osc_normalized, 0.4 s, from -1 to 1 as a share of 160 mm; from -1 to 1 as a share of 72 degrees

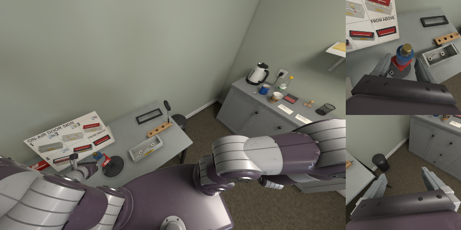R 143 -461 312, 67 -38 -64, -41 -90 10, 94. L 333 354 233, 69 -12 -71, -17 -98 0, 64. Base. Camera 13 -20 926, 59 -16 -79, -27 -96 0

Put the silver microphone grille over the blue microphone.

[-0.006, -0.006, -0.002, 0.000, 0.000, 0.000, -1.00, -0.324, 0.096, 0.083, -0.072, 0.090, -0.021, -0.58, 0.000, 0.000, 0.000]
